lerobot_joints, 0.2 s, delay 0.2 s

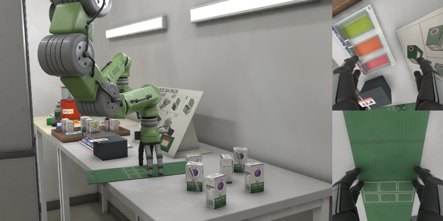R joints -47 -27 61 59 143 113 -78, 319 63 16, 0 0 -100, -3 -100 0, 120, tips 18 -68 147, 18 68 147, -18 68 147, -18 -68 147. L joints 53 -11 56 68 118 150 -130, 324 524 139, 0 0 -100, 97 -26 0, 126, tips 18 74 147, 18 -74 147, -18 -74 147, -18 74 147. Torso joints 823. Base. Camera -37 -1200 387, 31 94 -13, 95 -32 -2
{"right_j1.pos": -47.4, "right_j2.pos": -27.3, "right_j3.pos": 60.8, "right_j4.pos": 59.1, "right_j5.pos": 142.9, "right_j6.pos": 112.9, "right_j7.pos": -78.0, "right_grip.pos": 95, "right_thumb_x.pos": 18.4, "right_thumb_y.pos": -67.8, "right_thumb_z.pos": 146.9, "right_index_x.pos": 18.4, "right_index_y.pos": 68.1, "right_index_z.pos": 146.7, "right_middle_x.pos": -18.4, "right_middle_y.pos": 68.2, "right_middle_z.pos": 146.6, "right_ring_x.pos": -18.4, "right_ring_y.pos": -68.0, "right_ring_z.pos": 146.6, "left_j1.pos": 53.2, "left_j2.pos": -11.0, "left_j3.pos": 56.3, "left_j4.pos": 68.1, "left_j5.pos": 118.0, "left_j6.pos": 150.2, "left_j7.pos": -130.3, "left_grip.pos": 100, "left_thumb_x.pos": 18.4, "left_thumb_y.pos": 74.0, "left_thumb_z.pos": 146.6, "left_index_x.pos": 18.4, "left_index_y.pos": -74.1, "left_index_z.pos": 146.5, "left_middle_x.pos": -18.4, "left_middle_y.pos": -74.1, "left_middle_z.pos": 146.5, "left_ring_x.pos": -18.4, "left_ring_y.pos": 74.1, "left_ring_z.pos": 146.5, "t1.pos": 823.3, "forward.pos": 0.0, "left.pos": 0.0, "turn_left.pos": 0.0}

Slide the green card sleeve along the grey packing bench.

{"right_j1.pos": -43.4, "right_j2.pos": -22.8, "right_j3.pos": 58.3, "right_j4.pos": 56.9, "right_j5.pos": 142.6, "right_j6.pos": 112.7, "right_j7.pos": -70.7, "right_grip.pos": 95, "right_thumb_x.pos": 18.4, "right_thumb_y.pos": -67.8, "right_thumb_z.pos": 145.9, "right_index_x.pos": 18.4, "right_index_y.pos": 67.6, "right_index_z.pos": 146.9, "right_middle_x.pos": -18.4, "right_middle_y.pos": 67.6, "right_middle_z.pos": 146.9, "right_ring_x.pos": -18.4, "right_ring_y.pos": -67.6, "right_ring_z.pos": 146.9, "left_j1.pos": 53.1, "left_j2.pos": -11.1, "left_j3.pos": 56.5, "left_j4.pos": 68.1, "left_j5.pos": 117.9, "left_j6.pos": 150.3, "left_j7.pos": -130.4, "left_grip.pos": 100, "left_thumb_x.pos": 18.4, "left_thumb_y.pos": 74.0, "left_thumb_z.pos": 146.6, "left_index_x.pos": 18.4, "left_index_y.pos": -74.1, "left_index_z.pos": 146.5, "left_middle_x.pos": -18.4, "left_middle_y.pos": -74.1, "left_middle_z.pos": 146.5, "left_ring_x.pos": -18.4, "left_ring_y.pos": 74.1, "left_ring_z.pos": 146.5, "t1.pos": 823.0, "forward.pos": 0.1, "left.pos": 0.0, "turn_left.pos": 0.0}
